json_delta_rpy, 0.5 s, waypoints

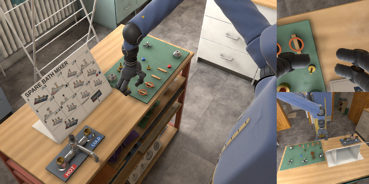R 695 -171 101, -1 0 -100, 34 94 -1, 42, tips 0 -33 158, 15 31 160, -15 32 160. Base. Camera 175 694 1192, 33 -58 -74, -88 -48 -1

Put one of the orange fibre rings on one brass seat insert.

{"arm": {"position": {"x": -30.2, "y": -137.3, "z": -52.0}, "rotation": {"roll": 0.3, "pitch": 0.0, "yaw": 15.3}, "thumb": {"thumb_x": 0.0, "thumb_y": 0.1, "thumb_z": 0.0}, "index": {"index_x": 0.0, "index_y": 0.1, "index_z": -0.1}, "middle": {"middle_x": 0.0, "middle_y": 0.1, "middle_z": -0.1}}, "base": {"forward": 0.0, "left": 0.1, "turn_left": 0.0}}
